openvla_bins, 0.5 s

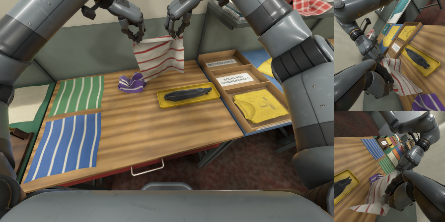R 39 -316 515, -8 31 95, -96 22 -15, 0, tips 17 41 122, 24 58 124, 6 57 123, -14 43 57. L -124 -282 488, -8 30 95, -97 21 -14, 0, tips 17 -45 121, 24 -58 124, 6 -51 121, -14 -43 57. Base. Head 0 55. Camera 1304, 0 -57 -82

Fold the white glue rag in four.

79 157 99 134 127 130 1 128 128 128 128 128 128 128 128 128 128 128 128 80 156 100 134 127 129 0 128 128 128 128 128 128 128 128 128 128 128 128 128 128 128 128 128
